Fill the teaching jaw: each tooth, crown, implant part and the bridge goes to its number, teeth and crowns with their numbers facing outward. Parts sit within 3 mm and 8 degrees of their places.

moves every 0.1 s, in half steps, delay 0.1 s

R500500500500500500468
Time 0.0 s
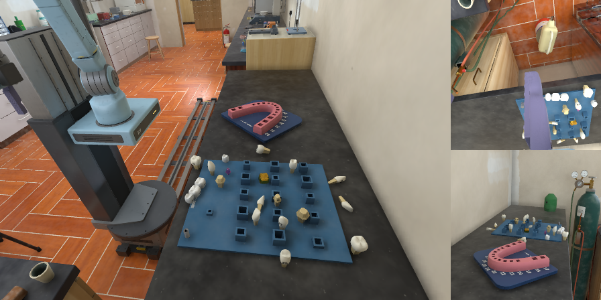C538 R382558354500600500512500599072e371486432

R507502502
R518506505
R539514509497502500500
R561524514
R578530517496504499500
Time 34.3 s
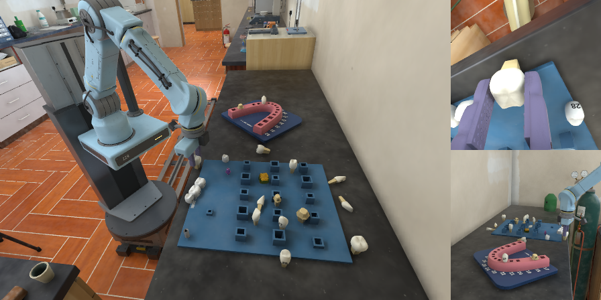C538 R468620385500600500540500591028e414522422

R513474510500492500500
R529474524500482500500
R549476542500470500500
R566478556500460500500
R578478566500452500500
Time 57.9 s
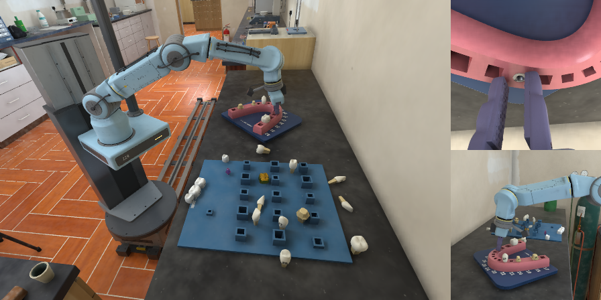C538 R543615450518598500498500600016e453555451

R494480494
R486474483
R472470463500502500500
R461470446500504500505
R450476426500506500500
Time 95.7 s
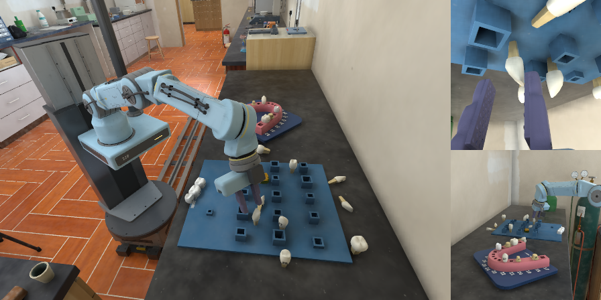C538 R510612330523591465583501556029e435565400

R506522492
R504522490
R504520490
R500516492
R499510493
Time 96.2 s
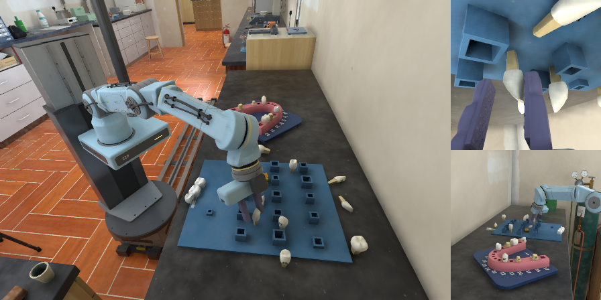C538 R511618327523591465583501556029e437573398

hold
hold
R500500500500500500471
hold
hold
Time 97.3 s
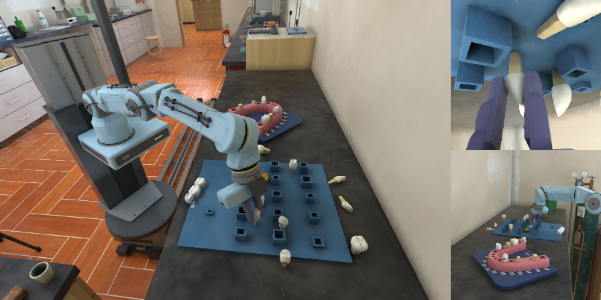C538 R511618327523591465583501556017e437574398

R497466511503486506500
R497464523504472513500
R497468534505456517500
R497484542505442520500
R495494547507434521500
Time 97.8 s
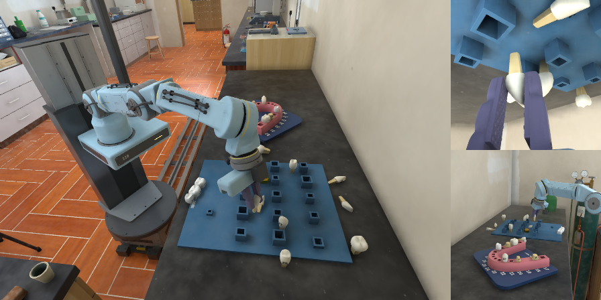C538 R510610332522593472569506572017e438574398

R495498549508432520500
R496502551510432516500
R494498551510432513500
R494498548510430510500
R495500549513430507500
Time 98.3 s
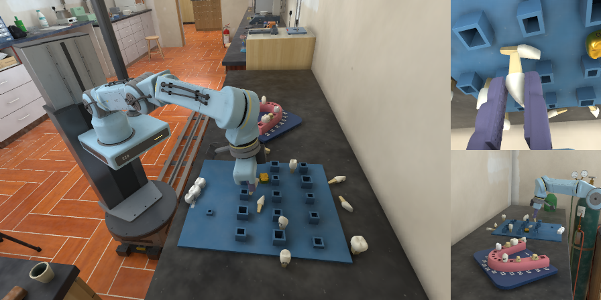C538 R509609345518598492510506599017e437569400

R494498551513430504500
R494500551513430502500
R492500549514430497500
R492498549514430495500
R492498549514430492500
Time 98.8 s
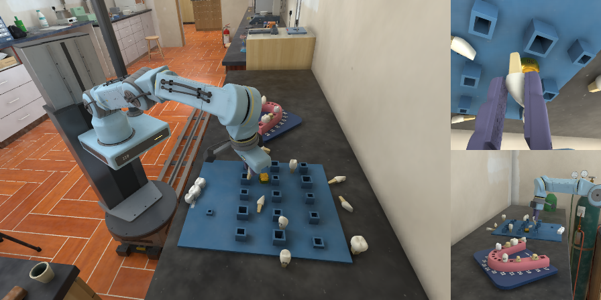C538 R507609359513598514445495584017e436566400

R494500551516430487500
R494502548517432486500
R494502545516438485500
R495504541514442483500
R495504530512458486500e492504489
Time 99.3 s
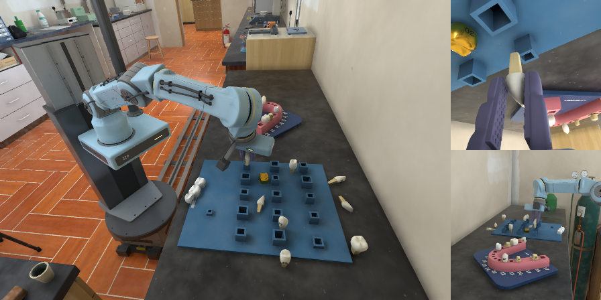C538 R506609373508593535406496532017e434563400

R498506518509474492500
R500504508504488496500
R500502503
hold
hold
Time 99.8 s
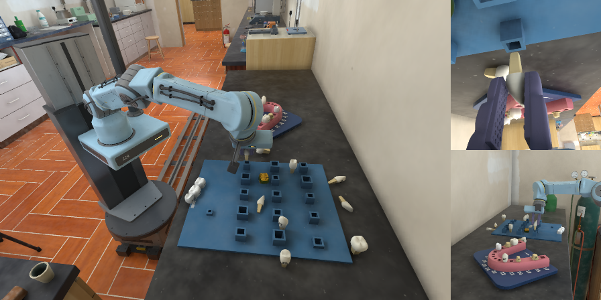C538 R505610377506591542401502510017e433564398

R501502501500506500500
R503504500500512500500
R501506499
R500508500
R501510501
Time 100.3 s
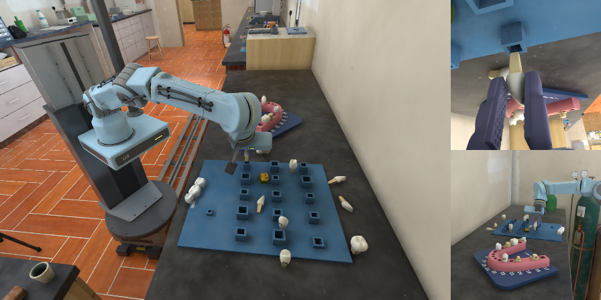C538 R505611377508591542401502516017e431562397

R500512500
R500516500
R500518500
R500520500
R500520500
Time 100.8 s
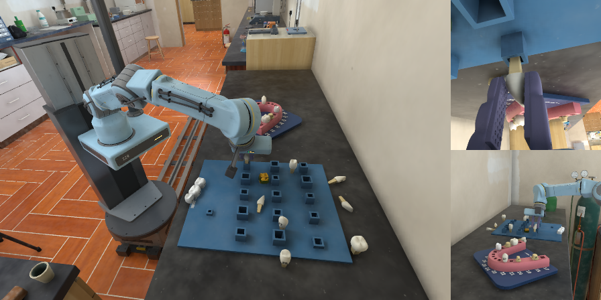C538 R505615377508591542401502516017e431563397

R500514500
R500508500
hold
hold
hold
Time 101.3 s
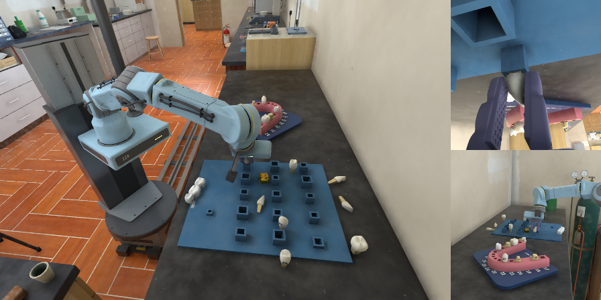C538 R505618377508591542401502515017e431564396

R500500500500502500510
R500500500500502500509
hold
hold
R499498499
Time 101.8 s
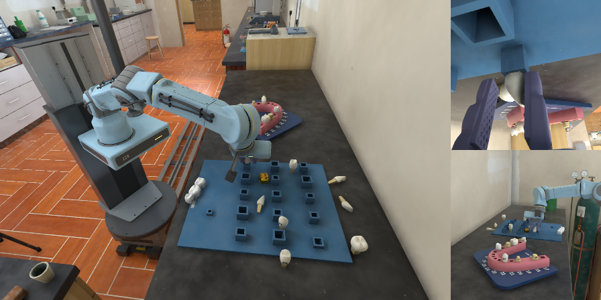C538 R505618377508591542401502516026e431564396

R497494500
R496484501
R497470500
R497462500499506504500
R500460503496518513500
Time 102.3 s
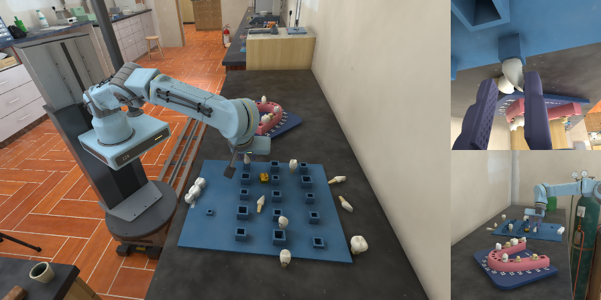C538 R505613377508591541401501517026e430562397

R504470504493532521500
R506484506488548528500
R504494504484560532500
R506496506483564534500
R507500504483564531500
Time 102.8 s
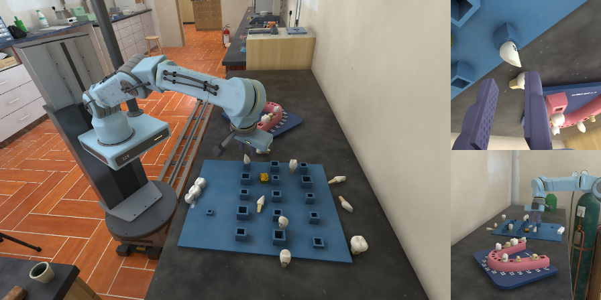C538 R505607378501595530419483556026e434558403

R506500503478568529500
R504496504477568528500
R504496504476568524500
R504498504476564521500
R503498503474564519500
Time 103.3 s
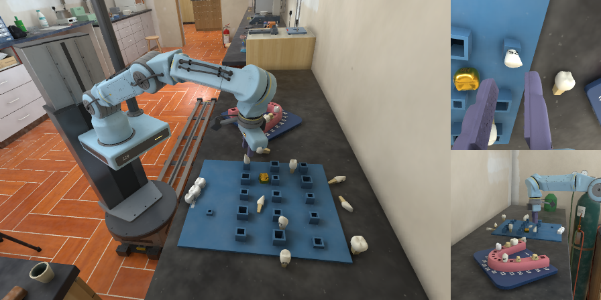C538 R507607379490599513475485596026e440558412

R506500503477554514500
R503498503484538510500
R501498501491522506500
hold
R499500499499502501500
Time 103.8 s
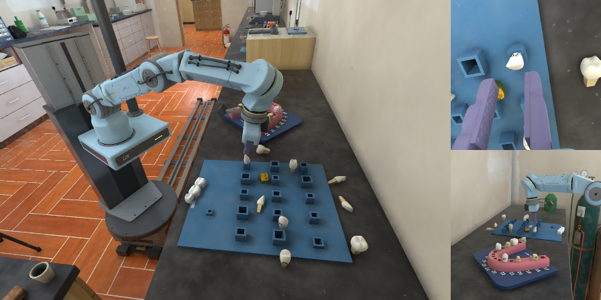C538 R508607380483599503513499599026e445561417

hold
hold
R507508499500498500500
R513518499
R508526500
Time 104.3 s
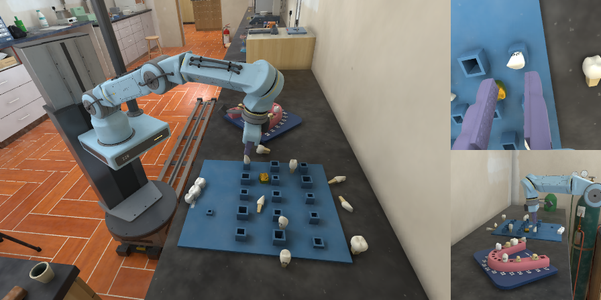C538 R508608380483598502512500599026e446562417

R499524501
R496524501
R496526501
R494524500
R494520500
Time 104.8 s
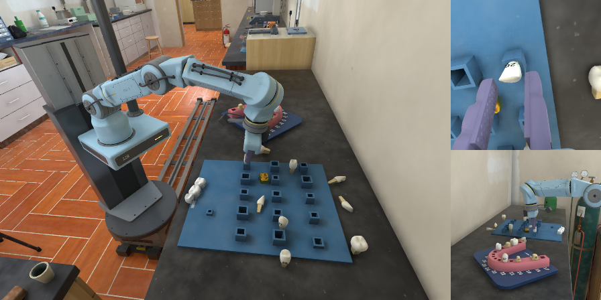C538 R508615380482598502512500599026e446562417

R497516497
R497510494
hold
hold
R501500499500498500474
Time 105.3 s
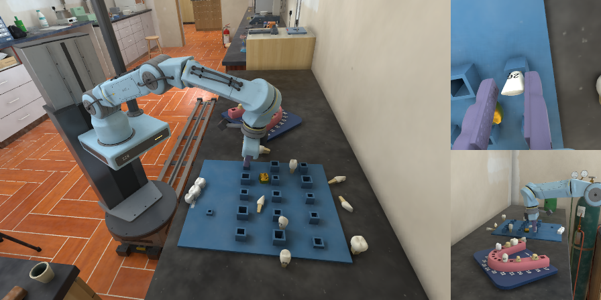C538 R507618379482598502512500599026e445562416

hold
hold
hold
hold
hold
R500494500
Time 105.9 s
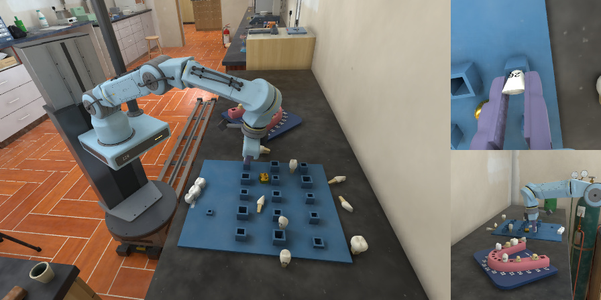C538 R508618379482598502511500599015e445562416

R500488500
R500476503500502500500
R501466504500504500500
R507462516497516497500
R515464530494532497500
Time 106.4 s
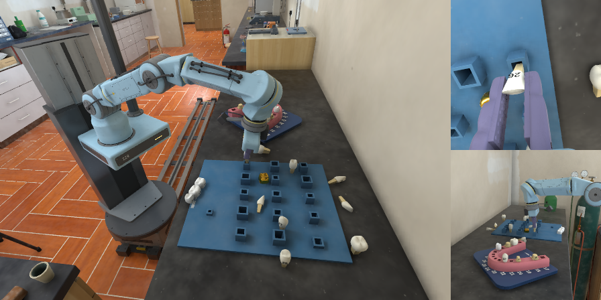C538 R508612380483598502515500599015e445561417

R523470547492550497500
R530484560492564494500
R530488565492568494500
R532486567492570494500
R534488567493572493500
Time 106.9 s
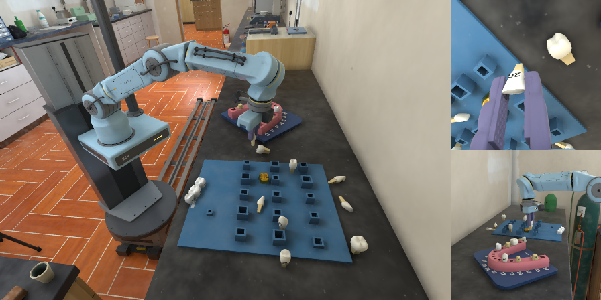C538 R515606395489599502564505577015e446555426

R533488566494572491500
R532488567496574493500
R530488565497572494500
R533488566499572493500
R534486567499572493500
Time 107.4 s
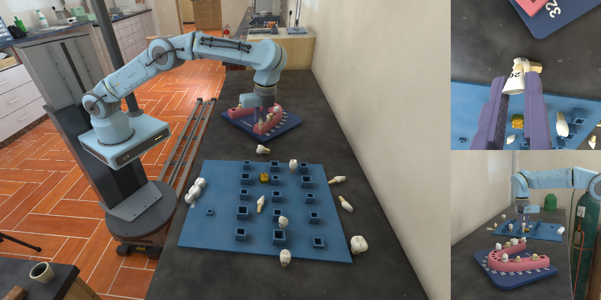C538 R524602413497600503598502517015e448551437

R533488566499572493500
R533490566502572493500
R532492567503572492500
R532494564504572493500
R532494564504572493500
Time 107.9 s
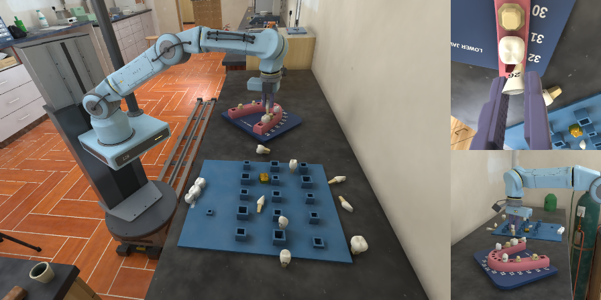C538 R533600431506600502587496450015e451552450

R533498566506572492500
R533498566507572493500
R532502564507570493500
R532518561510568493500
R526528556510560493500
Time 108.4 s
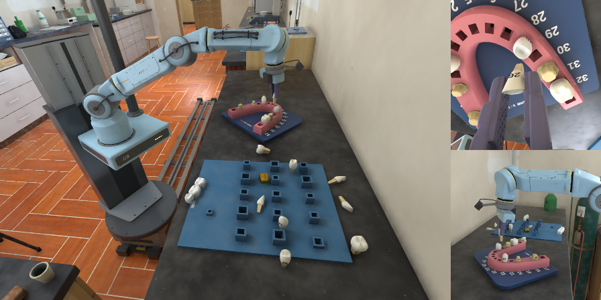C538 R542600450514599502535497407015e455557460

R522534540506544494500
R512530524504526496500
R504516510503512497500
R501504501
R500500500
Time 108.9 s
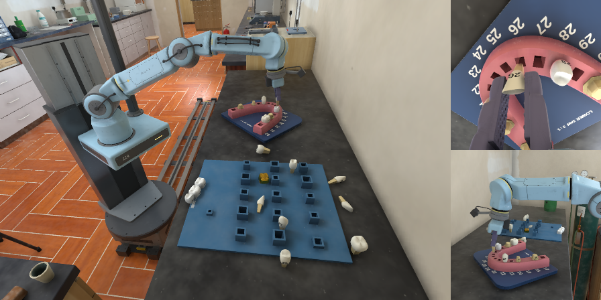C538 R546606457518598502506501400015e456560467

hold
hold
R501506501
R501510501500498500500
R501512501
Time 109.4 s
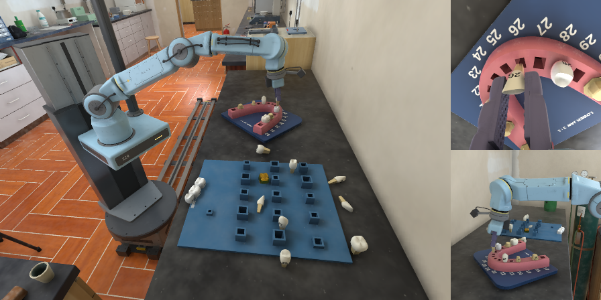C538 R546607457518598502506501400015e456560467

R500514500
R500518500
R500518500
R500520500
R500520500
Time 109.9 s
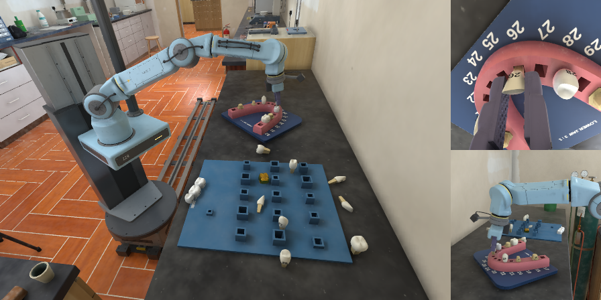C538 R546612457518598502507501400015e456560467

R499514501
R499508501e501496496
R500504500
hold
hold
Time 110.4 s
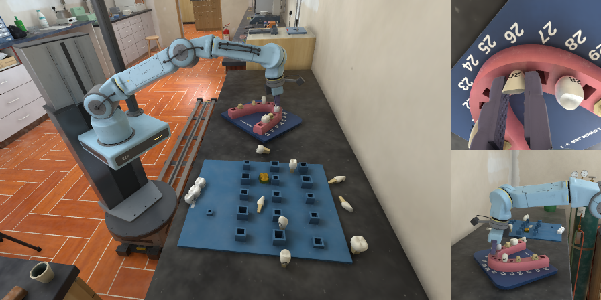C538 R546614457518598502507501400015e456560467

R500502500500500500510
R500502500500500500508
hold
hold
R501496499
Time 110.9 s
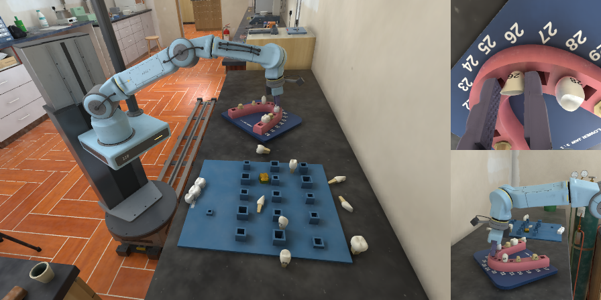C538 R546615457518598502507501400023e456560467

R500492497
R500482494
R500468494
R496462484506506497500
R491464467517514492500
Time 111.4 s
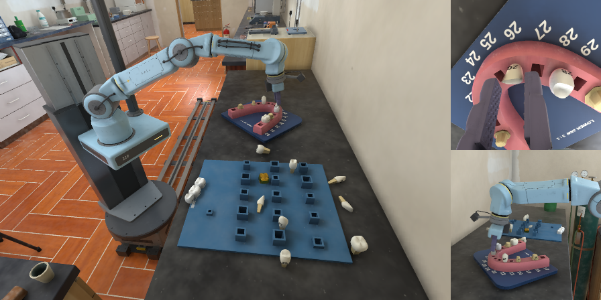C538 R546609456518598503507501400023e456560466

R485474439527522488509
R479488412533528485500
R475496394531532483500
R471498384524532485500
R472502379516530487500
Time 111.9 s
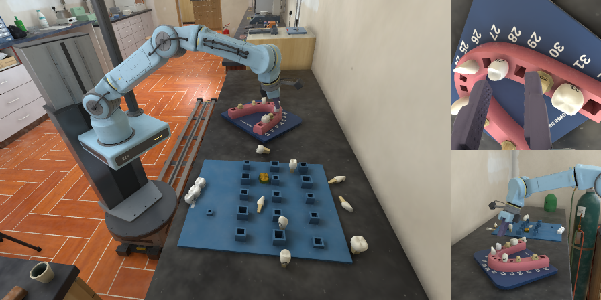C538 R540605434534592520484527405032e448546453

R474502375506530492500
R475500374497528494500
R476502375492526494500
R478502371487526493500
R478502374483524494500
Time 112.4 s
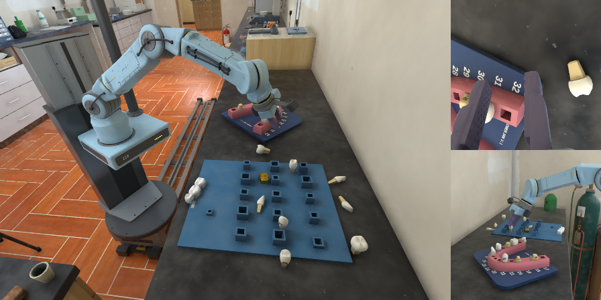C538 R533605400545589510462530412032e443543438

R476502372479524493500
R476504372476524493500
R475506371475524494500
R475506371473524493500
R475506371472524491500
